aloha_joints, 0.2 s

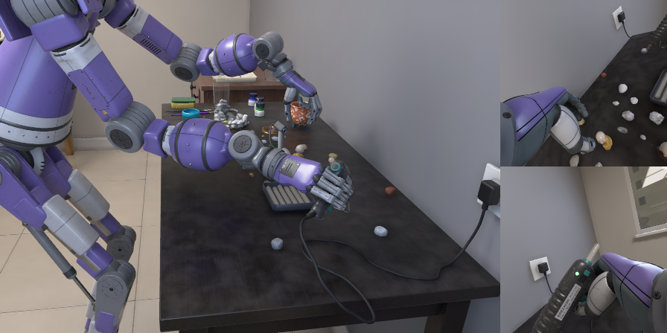R joints 45 -16 28 82 -63 -19 92, 651 -327 112, 85 -5 -53, 18 -91 38, 18, tips 15 23 124, 21 58 125, 4 54 123, -12 69 121. L joints 69 22 -39 86 30 -74 20, 619 103 133, 0 0 -100, -97 26 0, 42, tips 15 -18 125, 24 -75 125, 6 -75 125, -10 -40 66. Torso joints 438. Base. Camera 429 -1117 506, 4 92 -39, 100 -3 3
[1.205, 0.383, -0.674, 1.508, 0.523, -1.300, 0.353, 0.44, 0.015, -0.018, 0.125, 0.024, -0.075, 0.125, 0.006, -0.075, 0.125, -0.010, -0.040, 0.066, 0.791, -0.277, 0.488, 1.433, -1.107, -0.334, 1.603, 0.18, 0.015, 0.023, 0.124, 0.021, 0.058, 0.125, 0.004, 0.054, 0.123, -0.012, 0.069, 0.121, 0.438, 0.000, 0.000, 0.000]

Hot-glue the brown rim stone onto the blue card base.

[1.202, 0.386, -0.672, 1.515, 0.523, -1.300, 0.355, 0.44, 0.015, -0.018, 0.125, 0.024, -0.075, 0.125, 0.006, -0.075, 0.125, -0.010, -0.040, 0.067, 0.786, -0.278, 0.483, 1.443, -1.097, -0.339, 1.595, 0.03, 0.017, 0.035, 0.122, 0.020, 0.052, 0.123, 0.004, 0.053, 0.124, -0.012, 0.069, 0.121, 0.438, 0.043, -0.033, -0.026]
